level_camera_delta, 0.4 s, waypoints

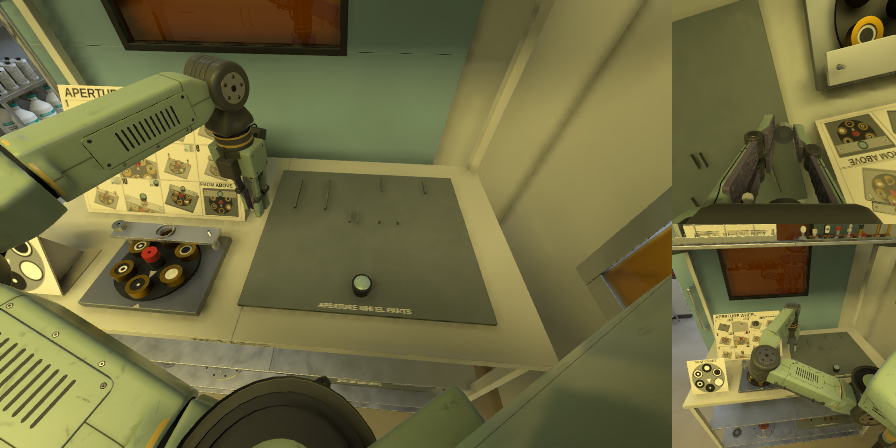R -176 403 430, 0 100 1, -95 0 32, 23. Base. Camera 1309, 0 74 67, 100 0 0

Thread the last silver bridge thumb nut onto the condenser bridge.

R461499476499464500491 B500500500
